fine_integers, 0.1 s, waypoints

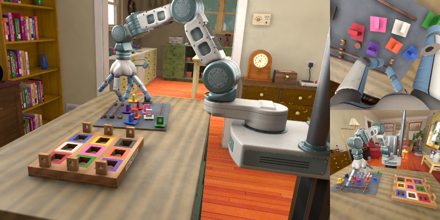R 630 -114 98, -1 0 -100, 24 97 0, 14, tips 0 -17 157, 124 0 138, 0 16 158, -124 0 138. Base. Camera 230 978 396, 19 -94 -29, -98 -21 4
62994,-11374,9806,-3754,-31135,-46,1424,0,-1696,15731,12384,0,13803,0,1627,15759,-12392,0,13824,0,0,0

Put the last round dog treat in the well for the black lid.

63736,-16825,9690,-2317,-31304,20,1497,0,-1734,15768,12375,0,13817,0,1624,15753,-12414,0,13786,62,0,-2
